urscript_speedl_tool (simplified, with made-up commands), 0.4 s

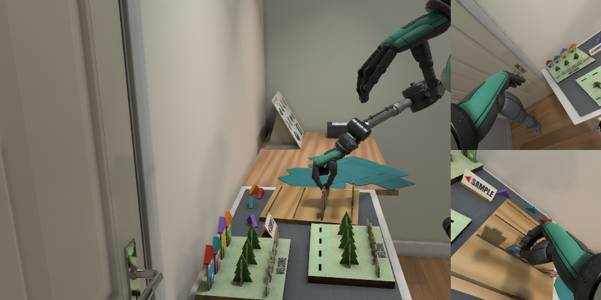R 316 517 1449, 0 100 0, -96 0 30, 0, tips 15 39 124, 24 54 125, 6 54 125, -10 40 63, -21 39 57. L 296 115 779, 0 100 0, 98 0 -19, 96, tips 15 12 123, 21 -106 124, 4 -106 125, -13 -107 122, -28 -104 102. Base. Camera 621, -1 25 97, 100 4 0

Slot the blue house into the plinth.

right: speedl(in_tool([0.016, 0.000, -0.140, 0.00, 0.00, -0.02]), a=5)
right: rq_move(255)
right: set_thumb([0.000, 0.000, 0.000])
right: set_index([0.000, 0.000, 0.000])
right: set_middle([0.000, 0.000, 0.000])
right: set_ring([0.000, 0.000, -0.006])
right: set_little([0.000, 0.000, -0.007])
left: speedl(in_tool([0.000, 0.000, 0.000, 0.00, 0.00, 0.00]), a=5)
left: rq_move(0)
left: set_thumb([0.000, 0.000, 0.000])
left: set_index([0.000, 0.000, 0.000])
left: set_middle([0.000, 0.000, 0.000])
left: set_ring([0.000, 0.000, 0.000])
left: set_little([0.000, 0.000, 0.000])
set_base([0.000, 0.000, 0.000])
